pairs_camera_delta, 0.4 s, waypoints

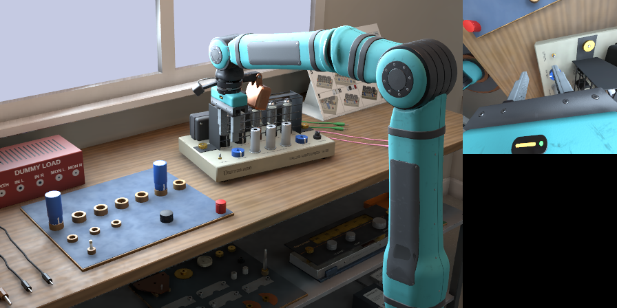R -7 -54 1689, -1 92 40, -53 -34 78, 48. Camera 762, 1 -92 -40

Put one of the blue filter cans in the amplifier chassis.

position x=-153 y=+51 z=-74 rotation rx=-0.3 ry=-5.2 rz=-2.0
